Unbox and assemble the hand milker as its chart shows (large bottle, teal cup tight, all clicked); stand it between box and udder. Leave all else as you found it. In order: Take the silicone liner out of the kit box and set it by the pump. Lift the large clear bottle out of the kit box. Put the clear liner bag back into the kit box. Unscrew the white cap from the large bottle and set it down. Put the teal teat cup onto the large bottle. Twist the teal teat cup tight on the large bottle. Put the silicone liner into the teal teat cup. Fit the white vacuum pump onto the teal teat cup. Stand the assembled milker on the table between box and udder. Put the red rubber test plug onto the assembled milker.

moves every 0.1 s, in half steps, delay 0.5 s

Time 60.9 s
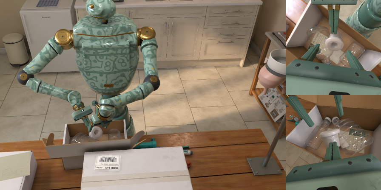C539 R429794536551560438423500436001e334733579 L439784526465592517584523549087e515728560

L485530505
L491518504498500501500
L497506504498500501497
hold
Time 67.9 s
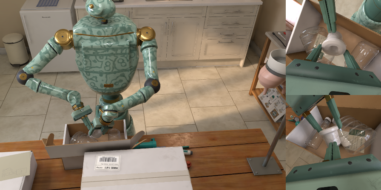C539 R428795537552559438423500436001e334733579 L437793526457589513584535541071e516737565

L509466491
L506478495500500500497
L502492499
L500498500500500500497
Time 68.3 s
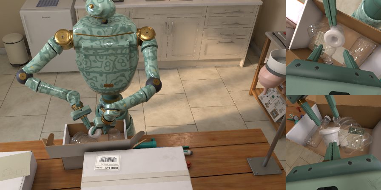C539 R427795538551560438423500436001e333733580 L441788522458590512585534541067e518734563

hold
L498502505500502500517
L490510520492510497500
L480520536484518494518
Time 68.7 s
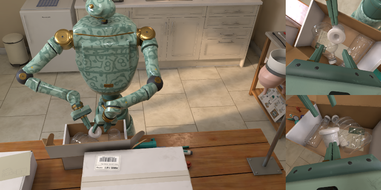C539 R427795538551560438423500436001e333733580 L443782520458590512585534540061e520730562

L474528539484520494500
L478532533487516495500
L481534520492510497500
L481538511
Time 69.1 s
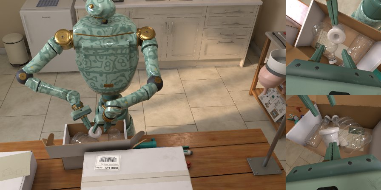C539 R427795538551560438423500436001e333733580 L442782520458590512585534540067e520730562

L483538506
L485536505
L492522502
hold
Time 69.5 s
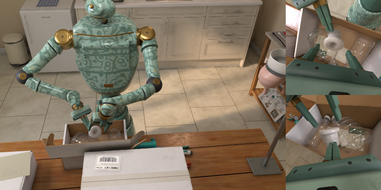C539 R427795538551560438423500436001e333733580 L438788528463592508591535525085e519734564

L501500502
L501500502500500500497
L500500500500500500496
L500498500
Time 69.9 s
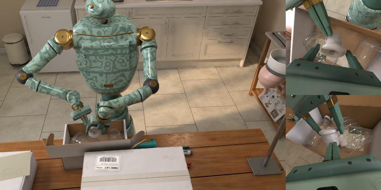C539 R427795538551560438423500436001e333733580 L434795529463593508591534522085e514738566

L500498500499500498497
hold
L501500502500500500497
hold
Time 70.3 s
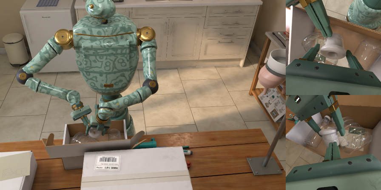C539 R427795538551560438423500436001e333733580 L434797529463593507591534522082e514739566

L501498502500500500497
L500498500
L500500500500500500497
hold
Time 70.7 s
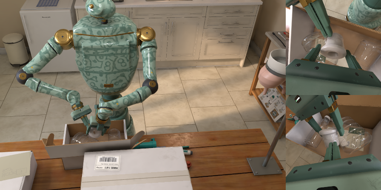C539 R427795538551560438423500436001e333733580 L434797529464593507591534522078e513738566

hold
hold
hold
hold
